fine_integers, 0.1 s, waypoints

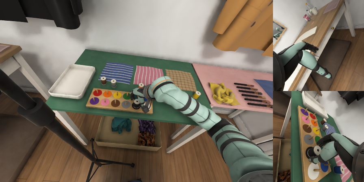R 513 -175 48, 0 0 -100, 92 38 0, 48, tips 13 9 105, 18 70 105, 3 70 106. L 432 529 167, 0 -1 -100, -71 -70 0, 81, tips 13 10 103, 18 -89 104, 3 -89 105. Base. Head -20 32. Camera 241 -30 485, 59 -29 -75, -32 -94 11
51333,-17453,4777,-17490,-26093,64,4816,1268,914,10479,1820,6990,10518,302,6989,10577,43173,52877,16670,28968,-12052,64,8060,1270,1031,10332,1783,-8900,10427,341,-8949,10526,0,0,0,-3475,5585

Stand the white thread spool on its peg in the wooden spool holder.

51333,-17453,5777,-17450,-26163,-97,4820,1277,874,10431,1815,7042,10521,307,6999,10573,43215,52885,16641,28971,-12054,65,8060,1269,1031,10332,1783,-8900,10427,341,-8949,10526,0,5,3,-3321,5758
